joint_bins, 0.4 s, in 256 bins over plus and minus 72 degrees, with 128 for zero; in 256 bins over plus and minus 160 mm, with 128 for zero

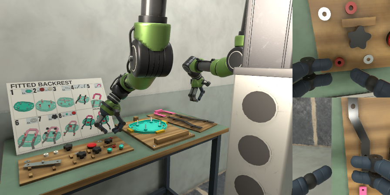R joints 12 -3 95 -41 -78 -107, 448 -380 115, 1 -5 -100, -14 99 -5, 25, tips 0 -21 129, 12 21 130, -12 21 130. L joints -17 2 76 -43 -87 -76, 459 190 36, 1 5 -100, 16 99 5, 23, tips 0 21 129, 12 -20 130, -12 -19 130. Torso joints 813. Base. Camera -286 511 355, 81 -56 -19, -57 -82 0

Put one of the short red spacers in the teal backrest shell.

128 128 128 128 128 128 49 128 128 128 128 128 128 128 128 128 128 129 123 128 130 130 38 128 127 129 128 130 129 128 128 128 128 128 128 128
